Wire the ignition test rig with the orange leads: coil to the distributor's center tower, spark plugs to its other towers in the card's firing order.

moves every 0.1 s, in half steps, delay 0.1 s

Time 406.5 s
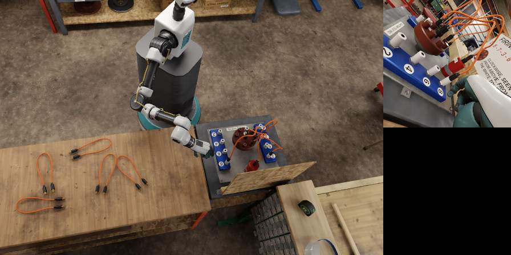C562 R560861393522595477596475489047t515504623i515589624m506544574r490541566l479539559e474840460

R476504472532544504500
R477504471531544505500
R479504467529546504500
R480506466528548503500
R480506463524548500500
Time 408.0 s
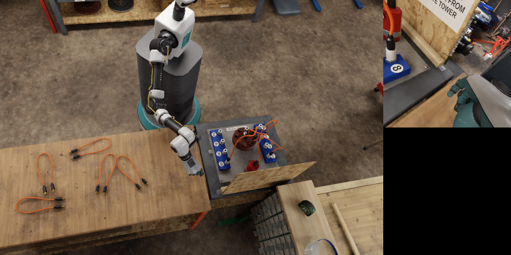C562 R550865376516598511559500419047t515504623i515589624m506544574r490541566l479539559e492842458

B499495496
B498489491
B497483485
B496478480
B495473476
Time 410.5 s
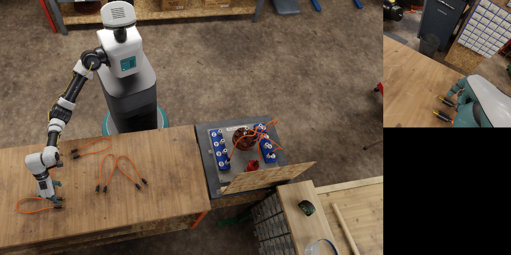C562 R376865338519598502511500401047t515504623i515589624m506544574r490541566l479539559e366842438

hold
hold
hold
hold
hold
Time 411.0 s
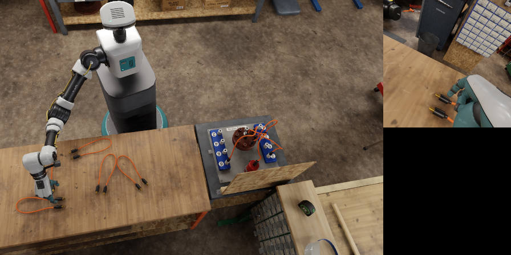C562 R375865338519598502511500401047t515504623i515589624m506544574r490541566l479539559e366842438

hold
hold
hold
R498510506
R496526509
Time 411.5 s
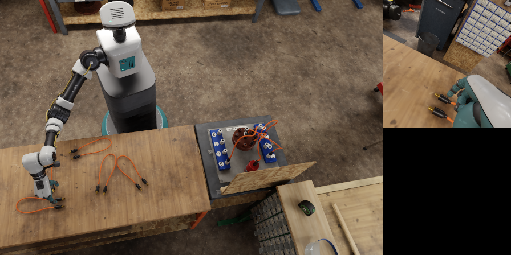C562 R375865338519598502511500401047t515504623i515589624m506544574r490541566l479539559e365842438

R493538510
R493542510
R497538508
R499530504
R502520497
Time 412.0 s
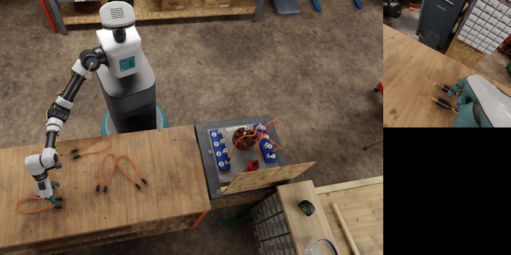C562 R374875340519598502511500401047t515504623i515589624m506544574r490541566l479539559e363845442

R503512490
R504502478
R506498472
R504494481
R504494495
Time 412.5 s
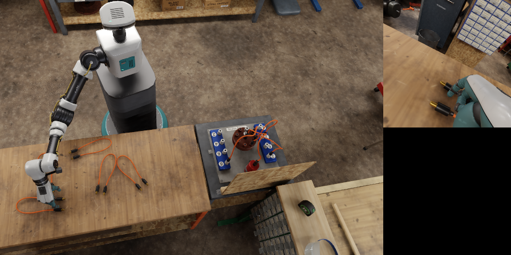C562 R374878334519598502511500401047t515504623i515589624m506544574r490541566l479539559e370844437

hold
hold
hold
hold
hold
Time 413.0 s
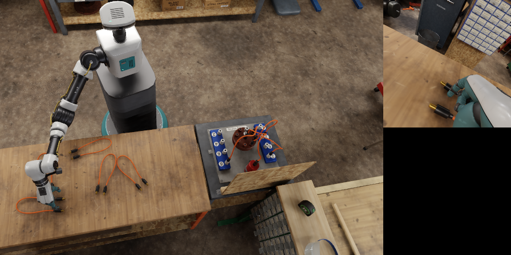C562 R374878334519598502511500401047t515504623i515589624m506544574r490541566l479539559e371844436

hold
hold
R500500503t500501498i500498496
R500502503t500505492i500495492
R502504504i500496492
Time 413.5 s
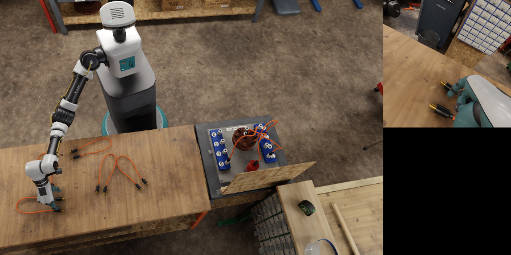C562 R374879334519598502511500401045t515505622i515587622m506544574r490541566l479539559e372844436

R502506504500498500500t499505491i500496492
R502508504t500505491i500496492
R502506504t501505492i501496493
R502504504t501505494i501496495
R502502504t501504497i501495498
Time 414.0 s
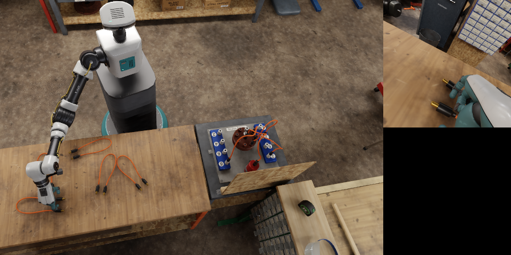C562 R374881334519598502512500401031t516515607i516578608m506544574r490541566l479539559e372845436

Rt500505499
R500498503t500505500i500495500
Ri500495500
Rt501503500i501495500
Ri501495500
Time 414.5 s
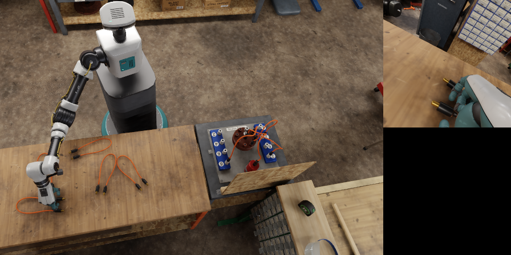C562 R374882334519598502512500401021t516521607i517572608m506544574r490541566l479539559e372845436

Rt501502500i501495500
R502496504t500502500i500495500
R502498504t500503500i500495500
Rt500504500i500495500
Rt501504500i501495500
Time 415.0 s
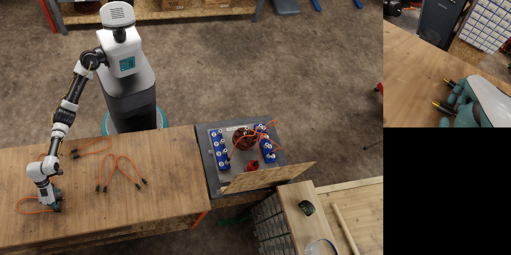C562 R374882334519598502512500401014t517525607i518564608m506544574r490541566l479539559e372845436

Rt501504500i501495500
Rt500504500i500495500
Rt500504500i500495500
Rt500500499i500499500
Rt501511494i502489493m500500499r500500499l500500499
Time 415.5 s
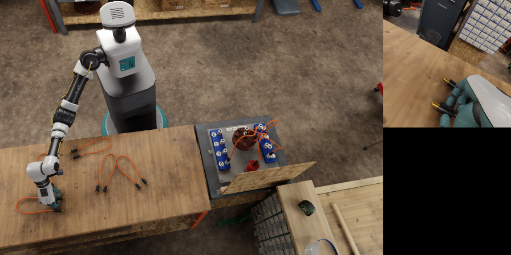C562 R374882334519598502512500401006t518530607i518558609m506544574r490541566l479539559e372845436

Rt503524486i505479483m500500497r500500497l500500497
R499488504t504531479i507473476
R501476506500498503500t504529480m500500497r500500497
R500462507500500510500t504530479i508471475m500500497r500500497l501501498
R499454509501502518500m500500497l501501498
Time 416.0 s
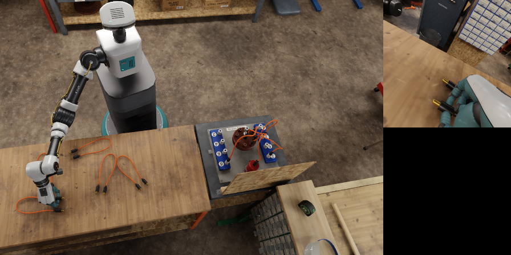C562 R374880334518598503512500401002t519534605i518558608m507544570r490541562l479539556e372844436

R495448514506504536500i508470474m500500497r500500497l501501498
R493444517508504550500t503528479m500500497l500500498
R490442520509504559500m500500497r500501497l500500498
R489444522511504560500
R491442523511506560500i508469473m500500497r500501498l500501498
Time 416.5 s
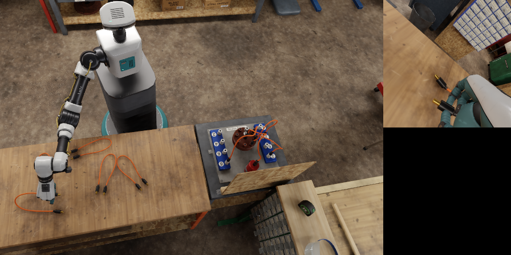C562 R370867338480598508507510401001t519535605i518559608m507544566r490541558l479540553e379845433

R489440522509508559500
R487436525508512560500
R487432525508516560500t503527480m500501499r500501499
R488430526508516560500
R488428526508516560500
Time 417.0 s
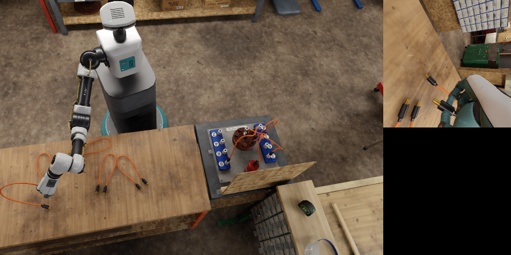C562 R365849344433571521488517402002t519535606i518559608m507545563r490542556l478541551e397844428

R487424525506516559500
R488416523503518557500
R488408523500518557500
R489404522498516553500
R491410526499508539500
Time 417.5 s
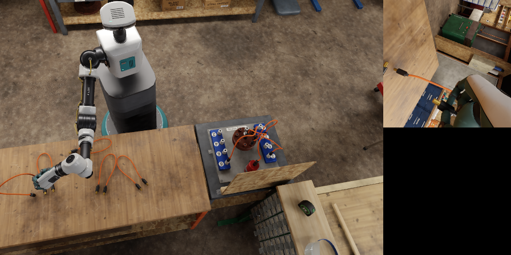C562 R361829349412535533468509406002t519535606i518559608m507545563r490542556l478541551e404841427

R496418529500496520500
R505434531503482492500
R516448526505468469500
R529458518507460460500
R539464511505454462500
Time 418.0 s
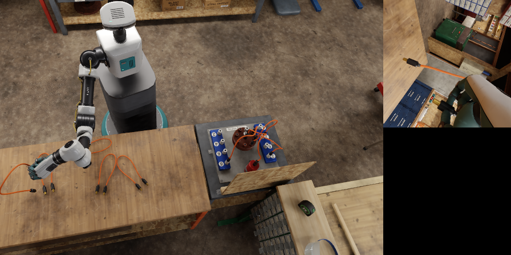C562 R362813355409536521482510402002t519535606i518559608m507545563r490542556l478541551e402841426

R551464505503452465500
R559460501501450468500
R568458502500448473500
R573456501499446474500
R580454502495444476500
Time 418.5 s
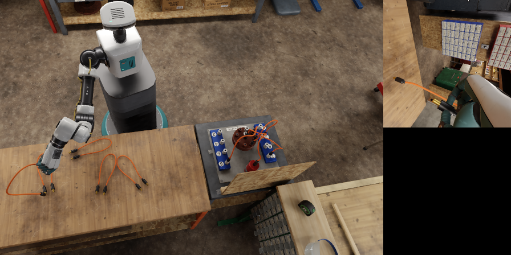C562 R377805354422560483529512405002t519535606i518559608m507545562r490542556l478541551e402837424

R584452504493446480500
R590450509491444481500
R595448512490444483500
R597448516489442485500t502527481i508469472r500501499
R599450520488442486500
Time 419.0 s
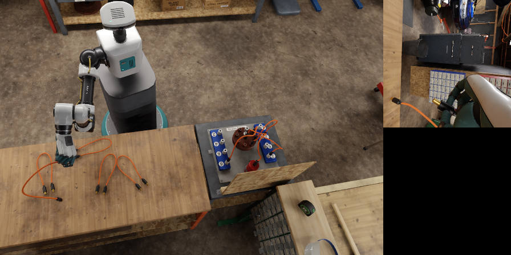C562 R401793354450568446572498431002t519535606i518559608m507545562r490542556l478541551e404831422

R599450527485444487500
R594454531485448489500
R562468523490466493500
R525486510495486496500
R503496502
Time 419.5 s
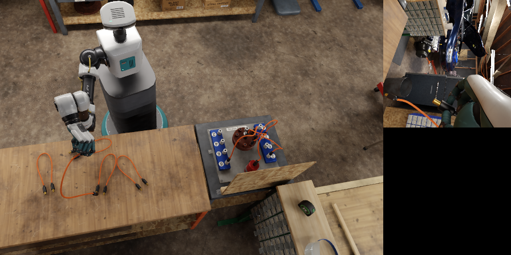C562 R423783359482564425593487466002t518535605i518560608m507545562r490543556l478541551e406828421

hold
hold
hold
hold
R503498502
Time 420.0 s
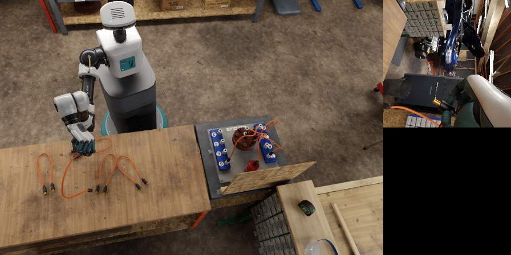C562 R422783358482564425593486466002t518535605i518560608m507545562r490543556l478541551e405828421

hold
R502498501
hold
hold
Ri508468471
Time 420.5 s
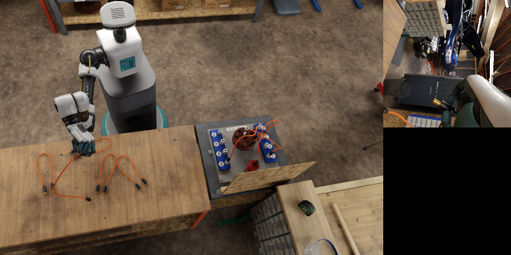C562 R422784358482564425593486466002t518535605i518560608m507545562r490543556l478541551e405829422

hold
R516490512497490498500
R552474528491470496500
R580462546484454495500
R594458558479446495500
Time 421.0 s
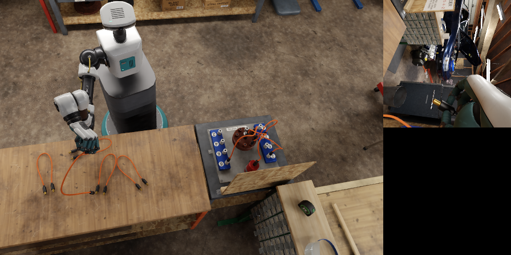C562 R429781361493561421596483479002t518535605i518560608m507545562r490543556l478541551e405829422

R593462566479444495500
R589468572479442495500
R582474577478442493500
R576480585479442492500
R570486591479444495500
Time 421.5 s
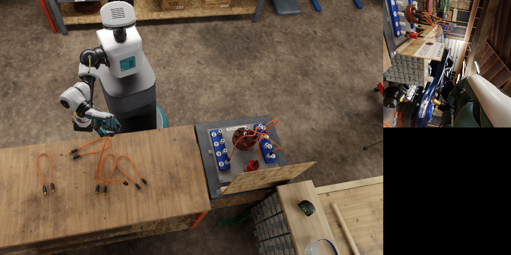C562 R455772381541543419591480536002t518535605i518560608m507545562r490543556l478541551e403830422

R564492596479444495500
R559500602478442493500
R549508605478442493500
R541516607479444495500t503526482i508468470
R531524610482444494500
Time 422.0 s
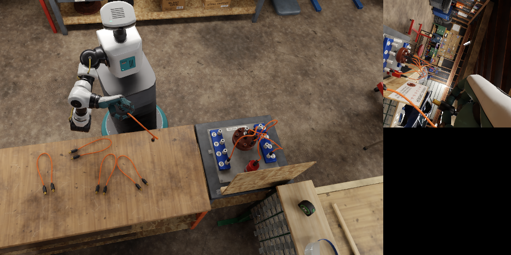C562 R469773404574528439566487574002t518535605i518560608m507545562r490543556l478541551e399834424

R523532608482444494500
R512544605482444494500
R504550597484448495500
R497548579488456496500
R494538555492468497500
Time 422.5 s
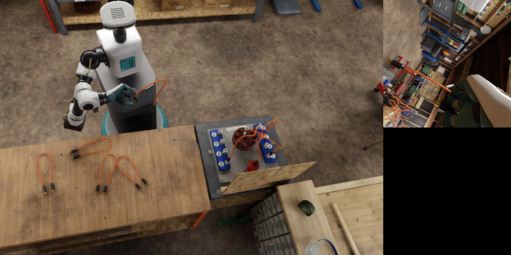C562 R473783431595517475525498597002t517535605i518560608m507545562r490543556l478541551e388841428

R498520530497482498500
hold
hold
hold
hold
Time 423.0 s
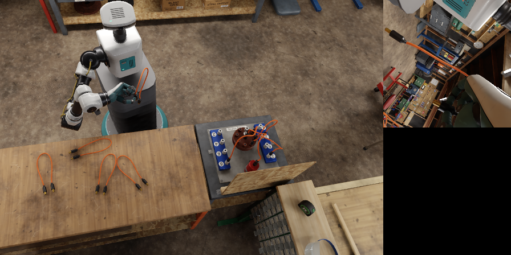C562 R473787436598515486514500599002t517535605i518560608m507545562r490543556l478541551e384843431

hold
hold
hold
hold
hold
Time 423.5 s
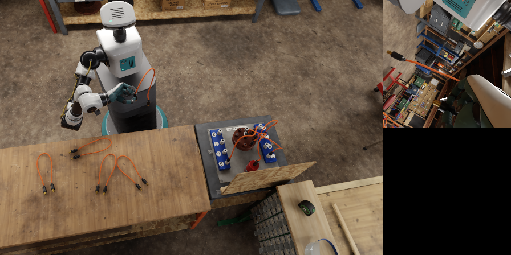C562 R473787436598515486514500599002t517535605i518560608m507545562r490543556l478541551e384843431

hold
hold
hold
hold
hold
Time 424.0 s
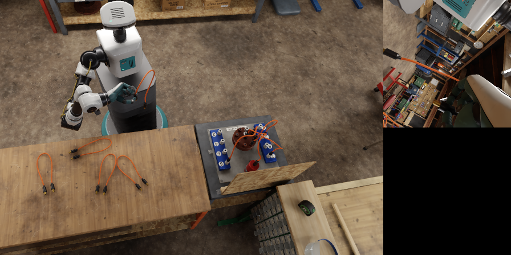C562 R473787436598515486514500599002t517535605i518560608m507545562r490543556l478541551e384843431

Rt504526483i508468469
hold
hold
B500503500
B502513500
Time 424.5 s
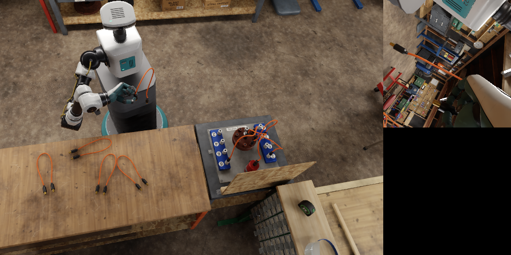C562 R473787436598515486514500599002t516535605i518560608m507545562r490543556l478541551e384843431

B504528499
B506542499
B507552499
B508559499
B508561499
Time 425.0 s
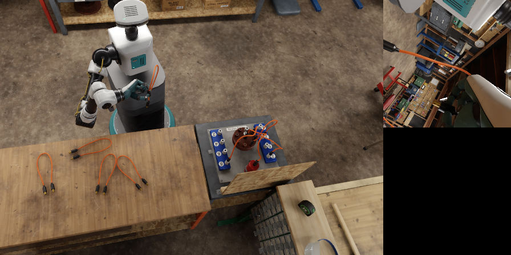C562 R491787443598516486515500599002t516535605i519560608m507545562r490543556l478541551e402844436

B508558499
B507551499
B506542499
B504529500
R494498501500500500500t505526484 B502515500
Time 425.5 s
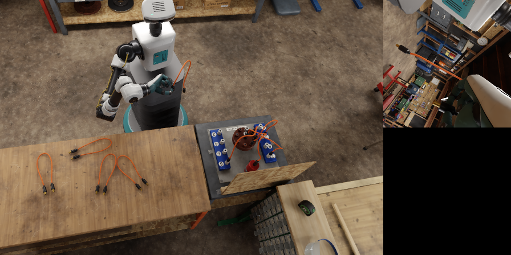C562 R518787452598516485515500599002t516535605i519560608m507545562r490543556l478541551e425842446

hold
B500500500
B500501500
B501503500
B501505500
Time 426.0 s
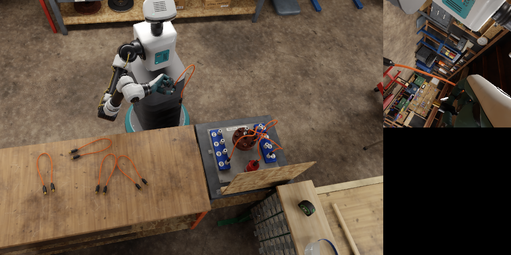C562 R519787452598516485515500599002t516535606i519560608m507545562r490543556l478541551e430843447

B501506500
B501507500
B501507500
B501507500
B501508500
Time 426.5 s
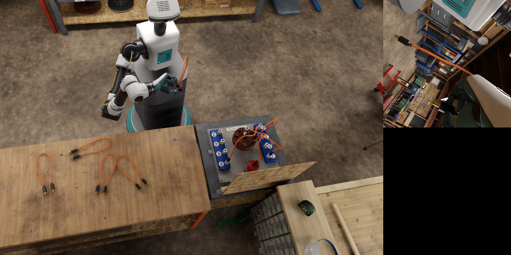C562 R523787453598516485515500599002t516535606i519560608m507545562r490543556l478541551e433843448

B501509500
B501510499
Rt506526484 B501510499
B501510500
B502511500
